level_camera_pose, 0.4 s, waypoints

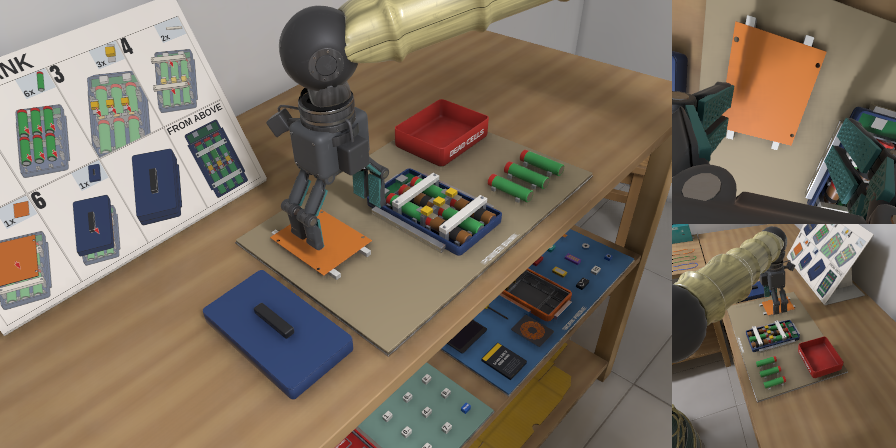R -42 504 620, 0 100 1, 73 -1 68, 98. Camera 556, -6 64 77, 100 9 0
R489626405500600501573499568098

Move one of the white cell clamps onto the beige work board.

R519623409500600501573499568098
